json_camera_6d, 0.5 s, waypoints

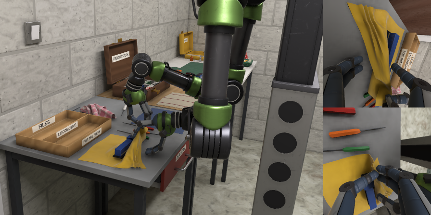R -75 67 1316, 27 94 19, 88 -16 -45, 0, tips 0 -5 142, 12 7 144, -12 6 144. L -72 129 1252, -73 61 31, -67 -73 -15, 63, tips 0 41 145, 12 -39 147, -12 -40 147. Base. Camera 1381, 5 -94 -33
{"right": {"position": [-0.075, 0.067, 1.316], "rotation": [0.398, -0.290, 0.870, 0.878, -0.155, -0.454], "gripper": 0.000, "thumb": [0.000, -0.005, 0.142], "index": [0.012, 0.007, 0.144], "middle": [-0.012, 0.006, 0.144]}, "left": {"position": [-0.072, 0.129, 1.252], "rotation": [-0.136, 0.316, -0.939, -0.672, -0.726, -0.147], "gripper": 0.063, "thumb": [0.000, 0.041, 0.145], "index": [0.012, -0.039, 0.147], "middle": [-0.012, -0.040, 0.147]}, "base": [0.000, 0.000, 0.000]}

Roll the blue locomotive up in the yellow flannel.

{"right": {"position": [-0.075, 0.067, 1.316], "rotation": [0.398, -0.290, 0.870, 0.878, -0.155, -0.454], "gripper": 0.000, "thumb": [0.000, 0.000, 0.139], "index": [0.012, 0.001, 0.142], "middle": [-0.012, 0.001, 0.142]}, "left": {"position": [-0.094, 0.126, 1.264], "rotation": [-0.135, 0.315, -0.939, -0.666, -0.731, -0.149], "gripper": 0.064, "thumb": [0.000, 0.041, 0.145], "index": [0.012, -0.040, 0.147], "middle": [-0.012, -0.040, 0.147]}, "base": [0.000, 0.000, 0.000]}
